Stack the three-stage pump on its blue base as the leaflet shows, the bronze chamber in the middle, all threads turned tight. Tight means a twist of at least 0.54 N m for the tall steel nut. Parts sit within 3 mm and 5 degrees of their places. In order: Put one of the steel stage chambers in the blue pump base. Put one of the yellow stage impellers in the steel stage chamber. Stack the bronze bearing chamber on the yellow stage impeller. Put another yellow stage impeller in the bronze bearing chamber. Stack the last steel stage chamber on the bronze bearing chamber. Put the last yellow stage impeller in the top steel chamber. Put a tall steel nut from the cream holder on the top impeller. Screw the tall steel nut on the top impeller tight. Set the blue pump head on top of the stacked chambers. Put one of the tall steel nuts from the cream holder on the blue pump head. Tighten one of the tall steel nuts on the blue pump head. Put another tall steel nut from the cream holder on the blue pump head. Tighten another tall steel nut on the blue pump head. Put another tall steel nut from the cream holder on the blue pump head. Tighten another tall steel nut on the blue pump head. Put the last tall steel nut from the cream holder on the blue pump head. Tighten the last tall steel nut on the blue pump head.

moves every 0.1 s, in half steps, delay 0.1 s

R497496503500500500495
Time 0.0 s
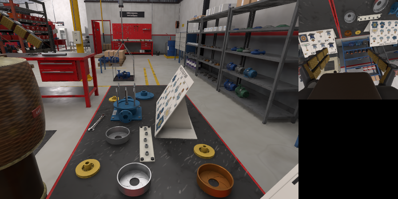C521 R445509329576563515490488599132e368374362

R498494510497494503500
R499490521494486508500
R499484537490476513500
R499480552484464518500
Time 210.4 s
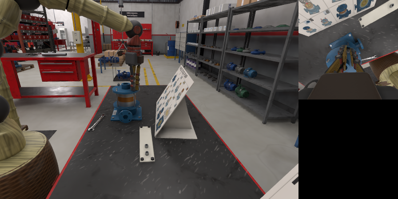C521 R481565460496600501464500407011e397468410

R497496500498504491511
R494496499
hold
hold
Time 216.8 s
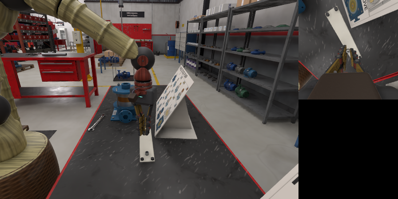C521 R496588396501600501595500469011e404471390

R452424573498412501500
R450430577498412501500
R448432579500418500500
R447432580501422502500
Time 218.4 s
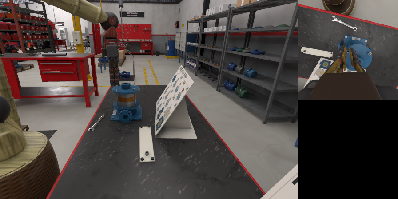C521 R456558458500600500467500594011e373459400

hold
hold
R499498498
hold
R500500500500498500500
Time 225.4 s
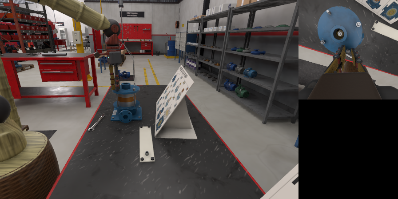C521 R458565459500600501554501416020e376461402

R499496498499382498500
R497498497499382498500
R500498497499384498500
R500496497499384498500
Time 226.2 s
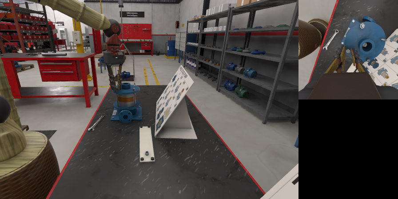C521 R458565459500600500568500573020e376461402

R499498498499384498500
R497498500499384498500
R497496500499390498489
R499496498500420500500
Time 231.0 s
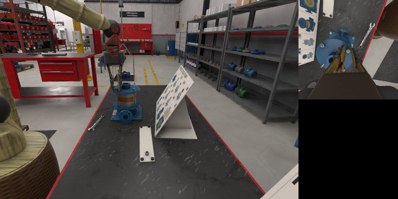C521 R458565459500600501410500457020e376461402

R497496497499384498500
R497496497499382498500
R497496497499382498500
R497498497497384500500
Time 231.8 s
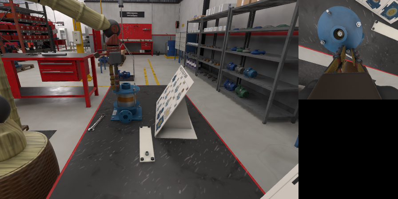C521 R458565459500600500554500416020e376461402

R499498498499382498500
R499498498499384498500
R499496498499384498500
R500496497499382498500
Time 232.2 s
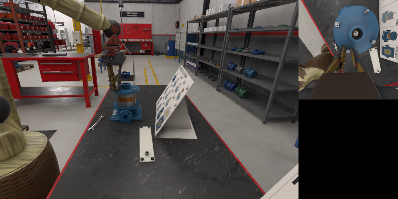C521 R458565459500600500599500486020e376461402

R499496498499382498500
R499496498499384498500
R499496498499384498500
R499496498499384498500
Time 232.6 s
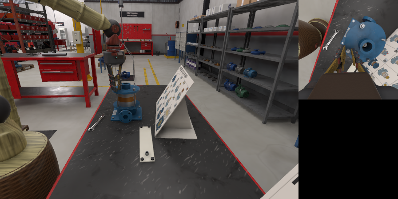C521 R458565459500600500576500565020e376461402

R499498498499382498500
R499498498499382498500
R497498500500390500489
R496496498500422500500
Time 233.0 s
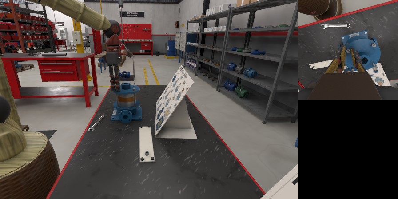C521 R458565459501600500501500600020e376461402

R497496497500456500500
R497496497500482500500
hold
hold
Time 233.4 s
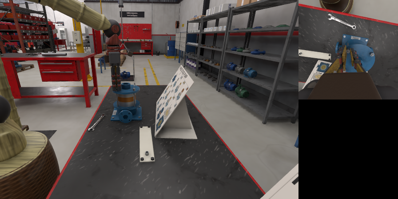C521 R458565459500600500471500596012e377461402

hold
R500496497500500500496
hold
hold
R500496497500548500500
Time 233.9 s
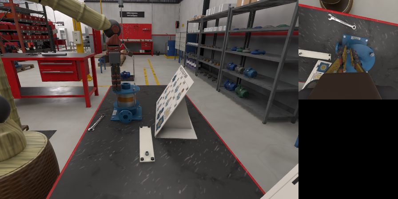C521 R458565459500600500472499596012e377461402

R499496496500596500500
R499496496502618499500
R499496496502620499500
R499496496501620502500
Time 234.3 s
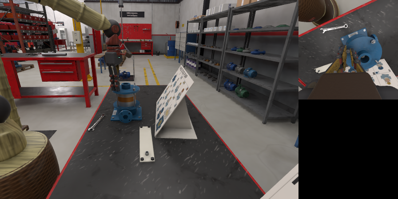C521 R458565459500600500536499593012e376461402

R499496496501620502500
R499496496501622502500
R497496497500622500500
R496496495500620500500
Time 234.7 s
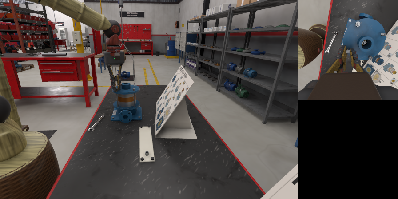C521 R458565459500600500595500533012e376461402

R497496497501620502500
R497496497503620500500
R497496497503618500500
R497496497503618500500
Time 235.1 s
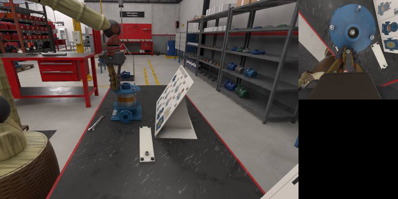C521 R458565459500600500586500449012e376461402

R496496498501618502500
R496496498501620502500
R496496498503620500500
R497496500503618500500
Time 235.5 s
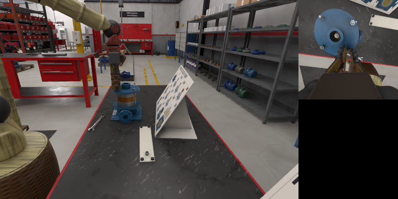C521 R458565459500600500505500400012e376461402

R499496498503618500500
R499496498503618500500
R499496498503620500500
R499496498503620500500
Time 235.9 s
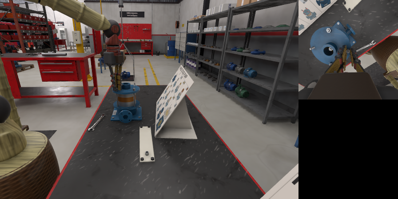C521 R458565459500600500436500424012e376461402

R499496498503618500500
R499496498503618500500
R499496498502618499500
R500496497502620499500
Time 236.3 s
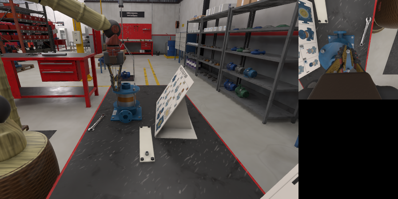C521 R458565459500600500400500500012e377461402

R500496497503612500510
R500496497502580499508
R500496497500542500500
R500496497500508500500
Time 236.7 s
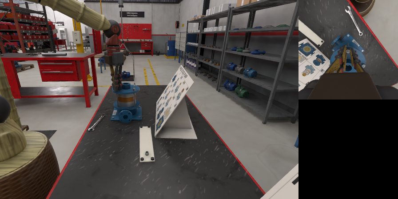C521 R458565459500600500422500563012e377461402

R499496498500480500500
R496496498500440497500
R496496498500404497500
R496496498499386498500
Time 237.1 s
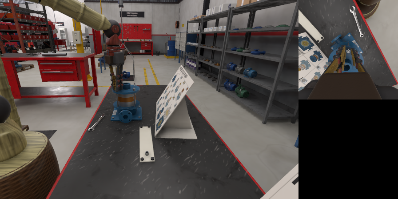C521 R458565459501600500409500540020e376461402

R497498497497384500500
R497498497497384500500
R497498497500382500500
R497496497500382500500
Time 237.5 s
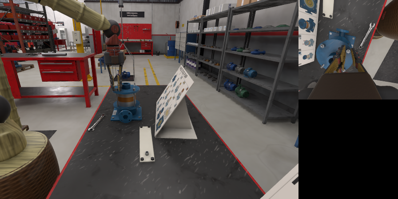C521 R458565459500600500409500458020e376461402

R497496497499384498500
R497496497499384498500
R497496497499382498500
R499496496499382498500
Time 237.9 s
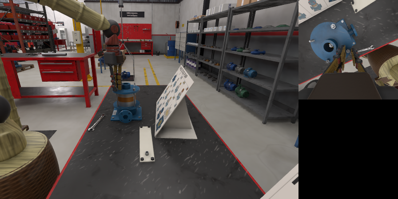C521 R458565459500600500472501404020e376461402

R500496497497384500500
R499498498497384500500
R499498498499384498500
R497498497500384500500
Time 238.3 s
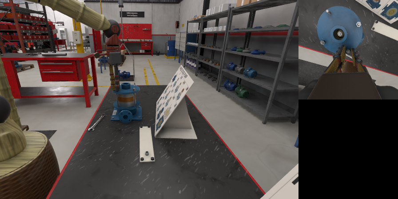C521 R458565459500600500563500422020e376461402

R499496496500382500500
R500496497499382498500
R499496498499384498500
R499496498499384498500
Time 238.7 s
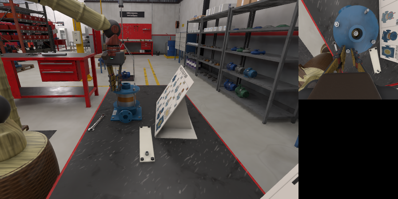C521 R458565459500600501599500486020e376461402

R499496498499382498500
R499496498499382498500
R499498498499384498500
R499498498499384498500
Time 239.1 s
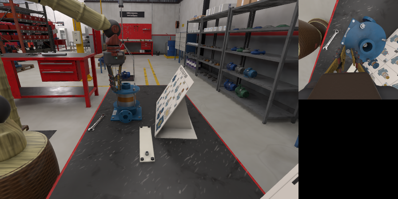C521 R458565459500600500576500565020e376461402

R499496498499384498500
R499496498499384498500
R499496498499390498489
R496498498500420500500
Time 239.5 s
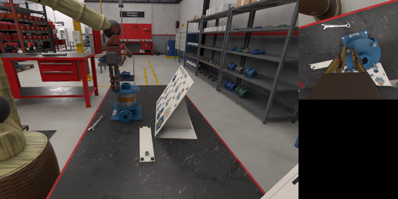C521 R458565459500600500501500600020e377461402

R496496498500456500500
R497496497500482500500
hold
hold
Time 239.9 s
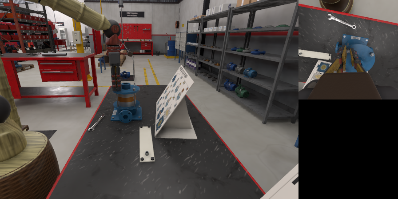C521 R458565459500600500472500596013e376461402

hold
R499496496500500500496
hold
hold
R499496496500550500500
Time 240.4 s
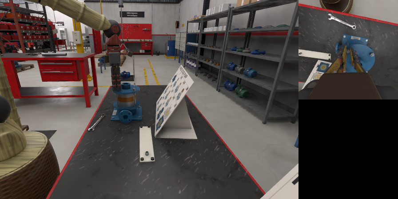C521 R458565459500600500471500596012e376461402

R499496496500598500500
R499496496501618502500
R499496496503620500500
R498496494503620500500
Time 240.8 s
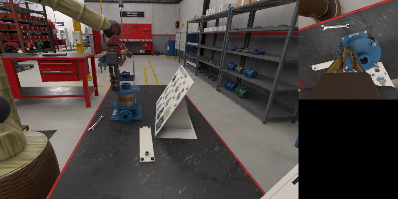C521 R458565459500600500526500597012e377461402

R498496494500620500500
R498496494501620502500
R496496495501622502500
R496496495501622502500
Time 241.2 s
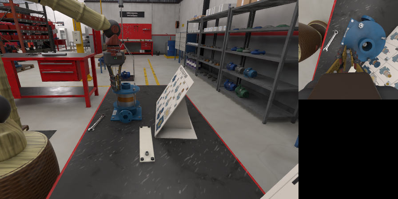C521 R458565459500600501590499543012e376461402

R496496495501620502500
R496496495501620502500
R495496497501620502500
R496496498501620502500
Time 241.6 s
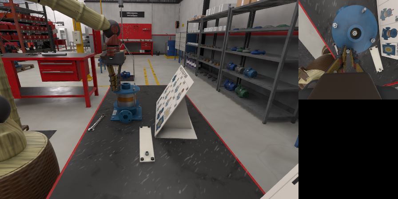C521 R458565459501600501591500459012e376461402

R496496498501622502500
R496496498503622503500
R496496498504620502500
R497496500503620500500
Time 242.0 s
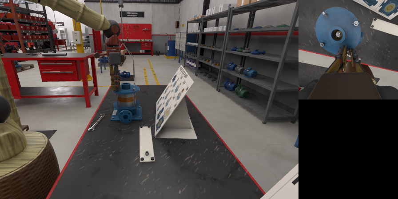C521 R458565459500600500527500404012e376461402

R497496500501620502500
R497496500501618502500
R499496498503618500500
R499496498503618500500
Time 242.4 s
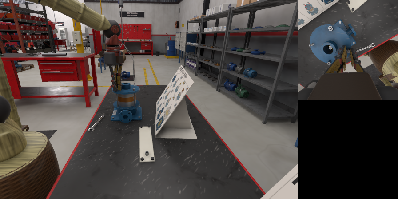C521 R458565459500600500444500417012e376461402

R499496498503620500500
R500496500500620500500
R500496500500618500500
R500496497503618500500
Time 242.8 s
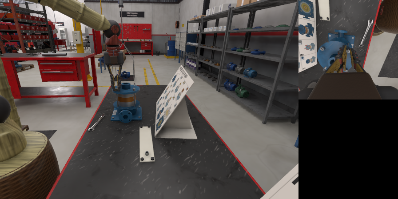C521 R458565459500600500401500490012e377461402

R500496497503612500510
R500496497502580499508
R500496497500542500500
R500496497500508500500
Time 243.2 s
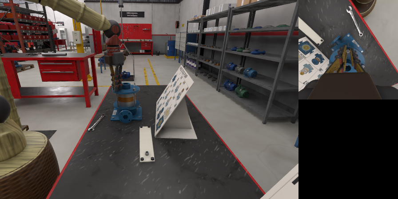C521 R458565459500600500420500560012e377461402

R499498498500480500500
R496498498499440498500
R496496498499406498500
R496496498499390498500
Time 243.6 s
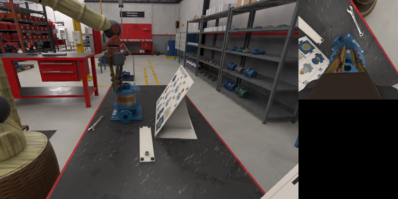C521 R458566459500600500413500549020e377461402

R497496497500386500500
R497498497500386500500
R497498497499386498500
R497496497499386498500
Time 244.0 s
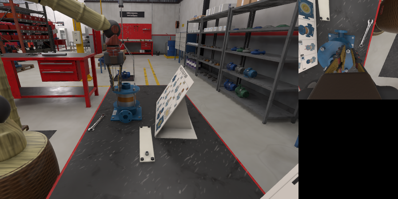C521 R458565459500600500405500470020e376461402

R497496497499386498500
R499496496500386500500
R497498497498384501500
R499496498499384498500
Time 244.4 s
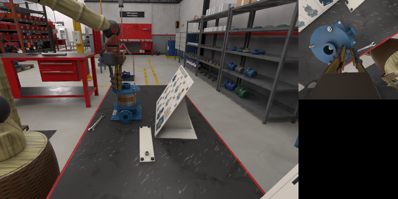C521 R458566459500600501458501409020e376461402

R499496498499386498500
R499496496499386498500
R499496496499386498500
R499498496499386498500
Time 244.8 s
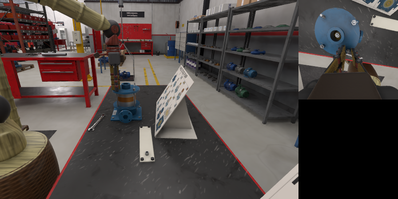C521 R458565459500600500540500408020e376461402

R499496498499386498500
R499496498499386498500
R499496498499392498500
R499498498500422500500
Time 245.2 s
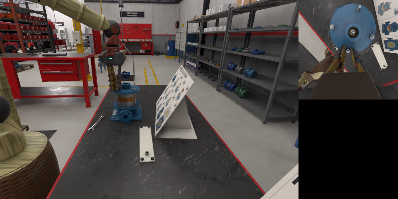C521 R458565459500600501595500468020e376461402

R499498498500456500500
hold
R497496497500496500500
hold
